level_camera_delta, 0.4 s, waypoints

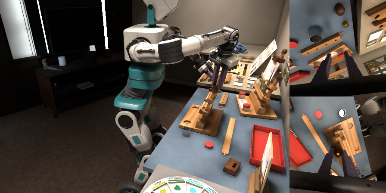R 354 399 963, 1 97 23, -52 -19 83, 27. L 538 564 1431, 68 64 -36, 61 -21 77, 40. Base. Camera 669, 0 43 90, 100 1 0

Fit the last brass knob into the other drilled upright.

R502478495 L523514522492472520500
